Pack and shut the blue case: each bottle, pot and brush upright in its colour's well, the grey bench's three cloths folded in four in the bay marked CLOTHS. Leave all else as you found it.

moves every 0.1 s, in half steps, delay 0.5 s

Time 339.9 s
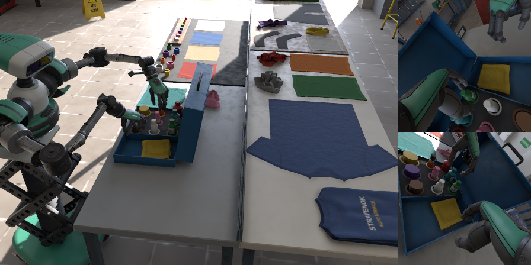C535 R424748609503600498583498556045t515517624i524576626m506577625r490540566l479539559e370717519 L447746661499600499433500574045t515483624i524423626m506423625r490460566l479461559e366712727

R493492481501518502500 L491492518502482499500
R496494486501512502500 L494494512502488499500
hold
R499500498
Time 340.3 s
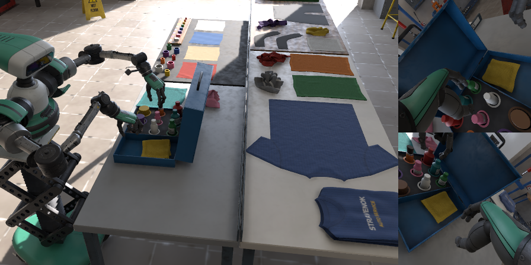C535 R422746602501600499594499534045t515517624i524576626m506577625r490540566l479539559e367716515 L444743668499600499417500556045t515483624i524423626m506423625r490460566l479461559e359710731

R500500500 L499500498500500500500
hold
hold
hold
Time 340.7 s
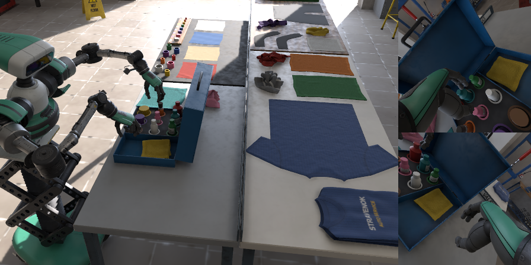C535 R421744598500600500598500522045t515517624i524576626m506577625r490540566l479539559e366715514 L442742671500600500411500546045t515483624i524423626m506423625r490460566l479461559e355709733

B500502500
B499506500
B498510499
B498515499
B497519499
B496523499
